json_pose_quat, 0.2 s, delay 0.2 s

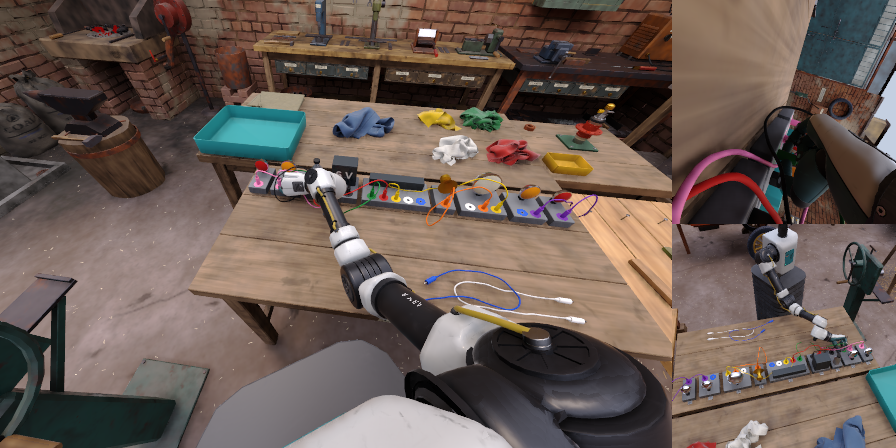R 746 -145 840, 89 -8 -45, 9 100 -1, 0, tips 14 37 104, 18 58 108, 6 45 63, -10 43 56, -22 42 51. Base. Camera 96 -31 1391, 57 -27 -77, -39 -92 3
{"arm": {"position": [0.746, -0.145, 0.840], "rotation": [0.522, 0.037, 0.852, -0.026], "gripper": 0.000, "thumb": [0.014, 0.037, 0.104], "index": [0.018, 0.058, 0.108], "middle": [0.006, 0.045, 0.063], "ring": [-0.010, 0.043, 0.056], "little": [-0.022, 0.042, 0.051]}, "base": [0.000, 0.000, 0.000]}

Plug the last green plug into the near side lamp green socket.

{"arm": {"position": [0.747, -0.146, 0.840], "rotation": [0.516, 0.033, 0.855, -0.031], "thumb": [0.018, 0.041, 0.102], "index": [0.020, 0.053, 0.103], "middle": [0.007, 0.044, 0.067], "ring": [-0.010, 0.042, 0.059], "little": [-0.021, 0.041, 0.053]}}
